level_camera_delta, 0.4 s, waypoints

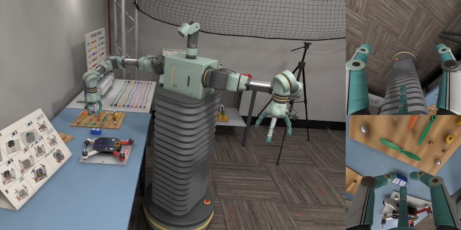R -463 696 1504, 5 100 0, 100 -5 -8, 35, tips 0 -26 147, 22 12 147, -22 13 147. L 480 507 1008, 0 100 0, -47 0 -88, 142, tips 0 82 147, 71 -41 147, -71 -41 147. Base. Camera 810, 3 41 91, 100 -6 0

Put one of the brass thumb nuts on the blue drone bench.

R500500500500502500501t500500498i501500500m499500500 L500500501500501500500 B502507462
